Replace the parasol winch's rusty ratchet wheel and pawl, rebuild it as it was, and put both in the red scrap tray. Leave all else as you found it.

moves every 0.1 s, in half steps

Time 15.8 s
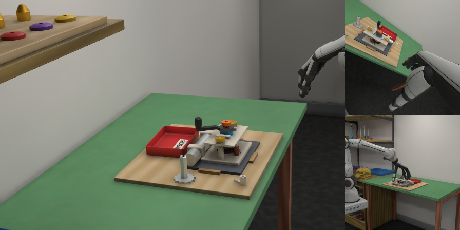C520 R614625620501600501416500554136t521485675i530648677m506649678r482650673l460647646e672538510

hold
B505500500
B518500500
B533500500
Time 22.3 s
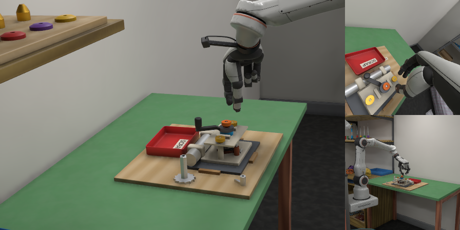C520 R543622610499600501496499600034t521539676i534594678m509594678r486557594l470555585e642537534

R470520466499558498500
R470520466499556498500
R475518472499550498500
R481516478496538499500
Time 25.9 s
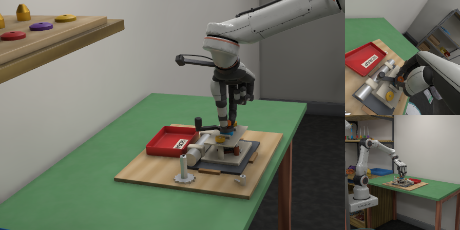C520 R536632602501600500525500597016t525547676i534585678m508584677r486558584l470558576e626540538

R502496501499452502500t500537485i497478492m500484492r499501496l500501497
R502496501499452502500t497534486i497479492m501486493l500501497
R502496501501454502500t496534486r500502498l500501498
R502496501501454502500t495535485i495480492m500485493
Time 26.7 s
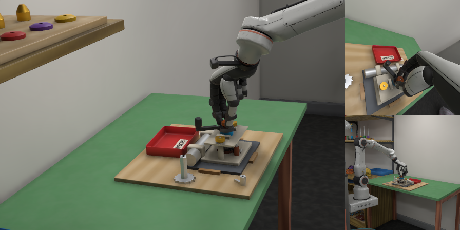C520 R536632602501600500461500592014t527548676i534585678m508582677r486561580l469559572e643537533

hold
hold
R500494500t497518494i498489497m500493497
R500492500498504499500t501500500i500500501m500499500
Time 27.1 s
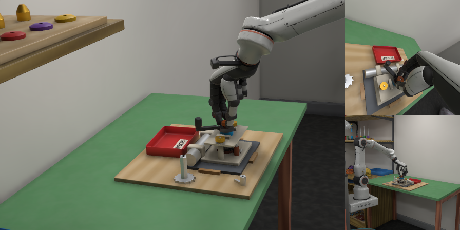C520 R536632601500600501461500592015t525548676i535585678m508583677r486561580l469559572e644537533

R498494501498520499500t501499500i500501500m500500499
R498498501500536500500t501499500i499501499m500500499
R498500499500544500500t501499499i499502499m500501499
R498500499500548500500t501499499i500503499m500502499
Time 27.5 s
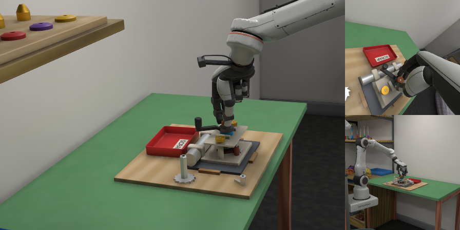C520 R536632602500600500486500599022t526544676i534587678m508586677r486561580l469559572e639538534

R500500500500548500500t499494500i500507500m500508500r500499502l501498503
R502500499501548498500t497494501m500509500r500497509l501496505
R502500499501548498500t496497501r500499507l501497507
R500500500501548498500i499501500m500501500r500499504l500499504
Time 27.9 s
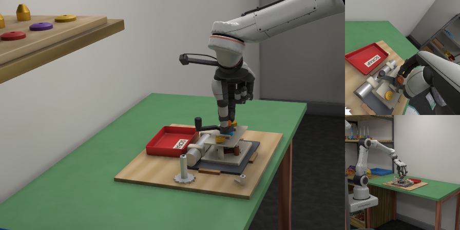C520 R535632602499600500522500598035t523539677i534594678m508595677r486559587l470556579e629539537

R502502501499546498500r500500503l500500502
R502502499499542498500l501500502
R502500499501528498500r500500503l501500502
Rr500500503l501500502
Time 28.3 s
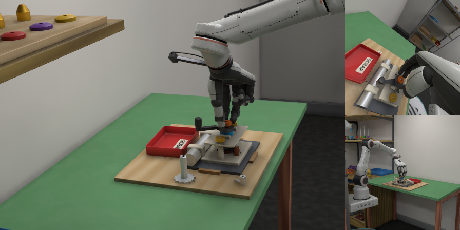C520 R535632601500600501545500589033t522539677i533594678m508594677r486558590l470556581e621541539

R504500501r500500503l500500503
Rr500499502
Rm501500501r500499502l500500502
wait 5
Rt499505500i500495500m500494500
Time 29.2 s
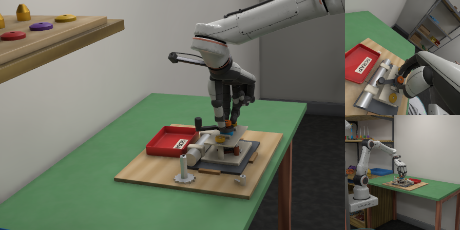C520 R536632602500600500545500589033t522539677i533594678m509594678r486557594l470555584e620542540

hold
Rt500505500i500495500m500494500
Rt500504500i500495500m500494500
Rt500504500i500495500m500499499
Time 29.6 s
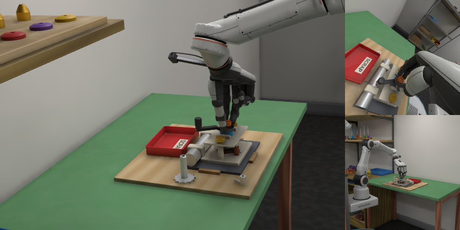C520 R536632602500600500545499589021t521545677i534588678m509587679r486557594l470555584e620542540

Rt500500499i500499500m499498499
Rt501514495i499494497m499492496r500500498l501500498
Rt503526491i498488495m499486494r500500496l501501496
R502498501500490500500t503527491i498487495m499486494r500500496
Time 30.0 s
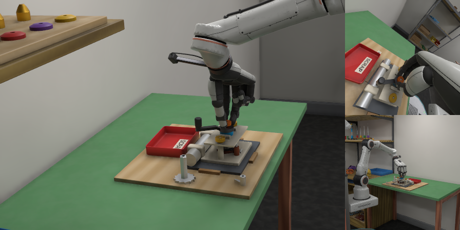C520 R536632602500600500544499590017t521548676i534586677m509585677r486557591l470556581e620542540

R502496501499470502500i498488496r500500496l501501496
R502496501499458502500t503527490i498487496m500486494r500500496l501501497
R504496501499456502500t502531488i497486495m500485493r500500496l500501497
R502496501500454500500t501535486i497484494m500484492r499501496l500501497
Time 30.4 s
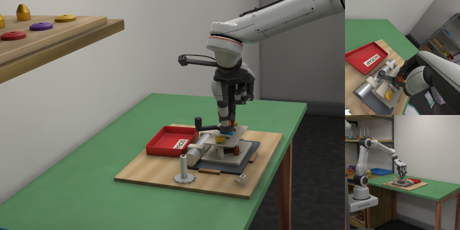C520 R536632601501600500515500599015t523548676i534585677m509584677r486557586l470557577e628539537

R502496501499454502500t502537485i497483494m499483492r499501496l500501497
R502496501501456502500r500501496l500501497
R502496501501456502500t502536485r500501496l500501497
R501496502499456502500
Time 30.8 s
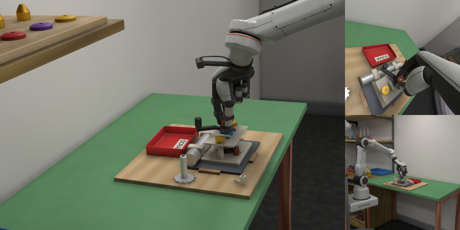C520 R536632601501600500479500598015t523549676i534585677m508584677r486558581l469559573e638538535

R503496503499456502500i496483494r499502498
R502496501501466502500
R502496501501484502500
Rr500502499
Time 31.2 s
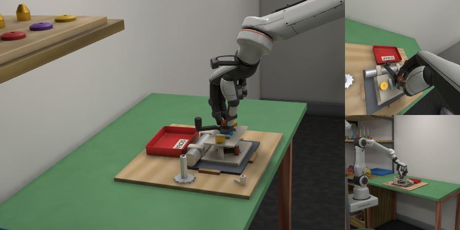C520 R536632601500600500460500592015t523548676i534585677m508584677r486560580l469559573e643537533

R501496502
hold
Rt500519494i498491497m500491497r499500500
R501496502500500500500t500501500i500501500m500499500r500499500
Rt500499500m500501500
Rt500499500i500502500m500502500
Rt500499499i500502500m500502499
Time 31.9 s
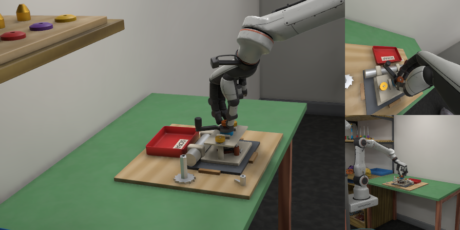C520 R536632602500600500460500592021t523545677i534587678m508586678r486560580l469559573e644537533

Rt500499499i500503500m500503499
Rt499495500i500506500m500507500r500498505l500500503
Rt498494500i500504500l500499505
Rm501504501r500496506l501496506
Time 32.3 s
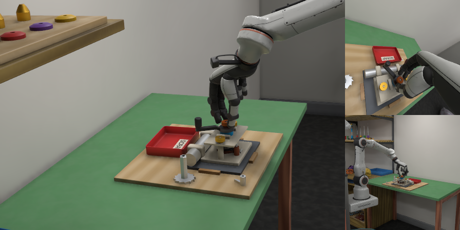C520 R536632602500600500460500592031t522540676i534593678m508592678r486558584l469559576e644537533

Rt499499500i500501500r500499508l501497506
R498498506500494500500l500500504
R492496519500486500500r500501505l500501504
R497494526500484500500r500500503
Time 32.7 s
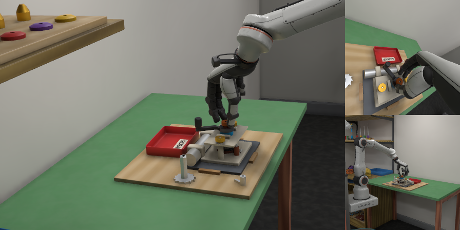C520 R535631604501600500455500589036t522536677i534593678m509593678r486557592l469557583e643537533

R509496526t500501500
R513498527499498502500t499506500l501499501
R508500529t499509499
R495500532t499511499
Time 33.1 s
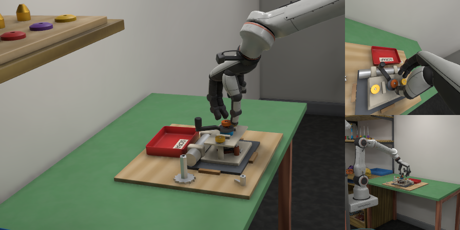C520 R537631609500600499452501588039t520533678i534593678m509593678r486557594l470556584e643537534

R482498526t501511498
R474496517t504510498
R469494506t505507499
R469492491t505503500
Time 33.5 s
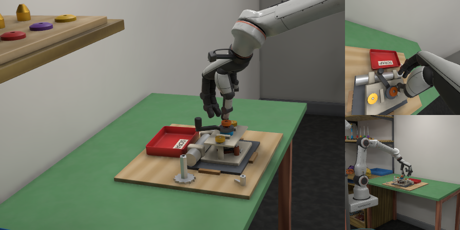C520 R531631613500600499452501588027t520545676i534593678m509593678r486557594l470556584e638538537

R471488479t505500501
R483490472t501496501
R498498466t499495501
R511504470t498495500
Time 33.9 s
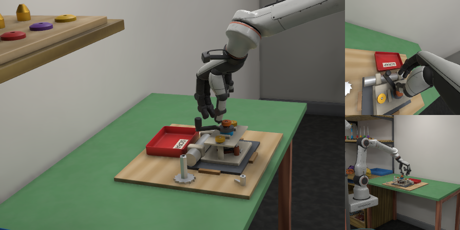C520 R528630606500600500453500588028t524544676i534593678m509593678r486557594l470556584e637538536

R525508478
R534508491t497494501
R535508500t494492501
R533508510t491492501
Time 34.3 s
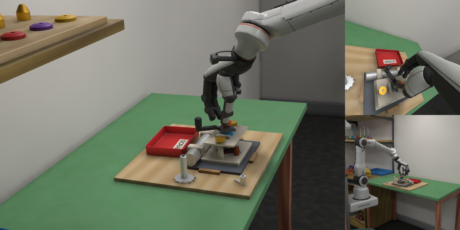C520 R533630604499600500453500588034t527539676i534593678m509593678r486557594l470556584e642537534

R530508519t490494501
R521508527t490499500
R509506532t494504500
R497500532t498506499
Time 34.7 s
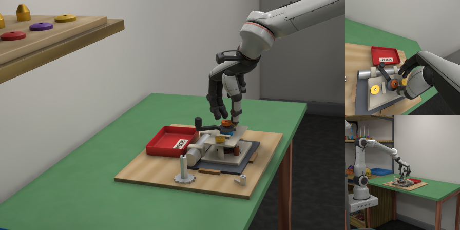C520 R537631610500600499453501588038t516534677i534593678m509593678r486557594l470556584e643537534

R484498525t501505500
R475498515t503505499
R470496504t504503500
R471490492t506503500
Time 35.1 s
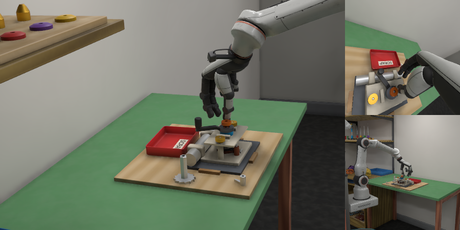C520 R531631613500600500452501588030t514542676i534593678m509593678r486557594l470556584e637538537

R475488480t508500501
R482490470t509496501
R496500465
R511504470t501496500
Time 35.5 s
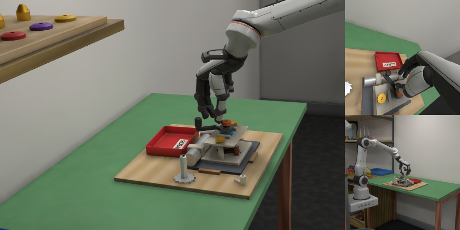C520 R528630606500600500452500588031t524542676i534593678m509593678r486557594l470556584e637538536

R525508478
R532506491t497496501
R535508500t495495501
R533506510t492494501
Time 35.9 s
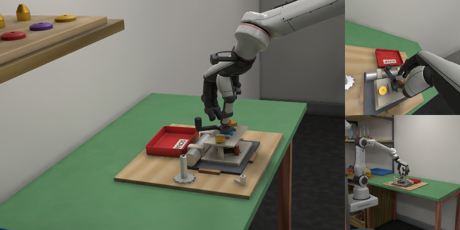C520 R532630604499600500453500588032t529540676i534593678m509593678r486557594l470556584e642537534

R530506519t489496501
R521506529t489501500
R509502534t493506499
R497500532t497507499
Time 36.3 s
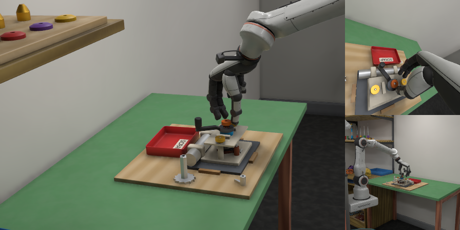C520 R537631610500600499453500588037t516536677i534593678m509593678r486557594l470556584e643537534

R484498525t500507499
R475496515t502505499
R469494506t504504499
R471492492t505502500
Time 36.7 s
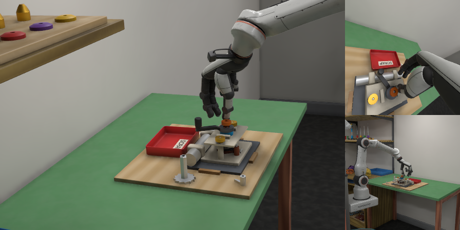C520 R531631613500600500452501588029t515543675i534593678m509593678r486557594l470556584e638538537

R475490480t506499500
R484490470t507496501
R496498465t503496501
R511504470
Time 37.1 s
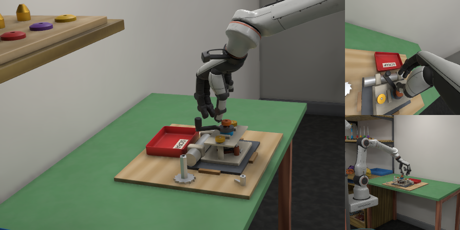C520 R528629607500600500452500588027t523545675i534593678m509593678r486557594l470556584e637538536

R526510476t500493502
R534512489t498491502
R535512500t495491502
R533510510t492491501
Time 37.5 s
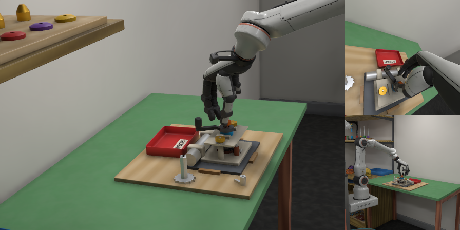C520 R533630604499600500453500588035t528538677i534593678m509593678r486557594l470556584e642537534

R530508519t490494501
R521506527t490500500
R511502533t494505499
R497500530t497507499
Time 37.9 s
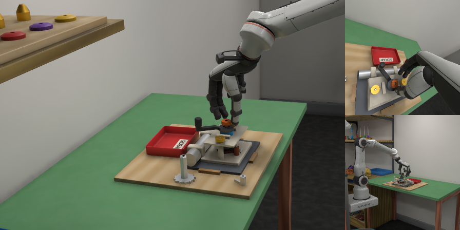C520 R537631609500600500453500588040t517532678i534593678m509593678r486557594l470556584e643537534

R484498525t500507499
R477496516t502507499
R469494506t505506499
R475496499t506504499
